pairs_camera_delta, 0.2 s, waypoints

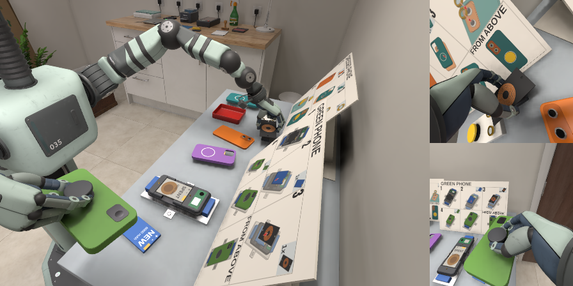R -205 75 332, 43 14 89, 81 39 -45, 11, tips 13 24 103, 13 57 105, 5 38 52, -9 36 47. L 194 -56 801, 2 78 62, -98 -12 18, 55, tips 13 -6 105, 20 -73 105, 5 -73 105, -9 -35 50. Base. Camera 497, 3 -78 -62

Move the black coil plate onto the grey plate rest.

R: position x=+1 y=+0 z=+0 grip=-11 thumb thumb_x=-2 thumb_y=+17 thumb_z=-5 index index_x=+3 index_y=-22 index_z=-8 middle middle_x=+0 middle_y=+0 middle_z=+0 ring ring_x=+0 ring_y=+0 ring_z=+0 | L: position x=-3 y=+16 z=+9 rotation rx=-0.1 ry=+0.1 rz=+0.1 grip=-15 thumb thumb_x=+0 thumb_y=-5 thumb_z=+0 index index_x=+0 index_y=+4 index_z=+0 middle middle_x=+0 middle_y=+2 middle_z=+0 ring ring_x=+0 ring_y=+0 ring_z=+0 | base forward=+0 left=+0 turn_left=+0.0
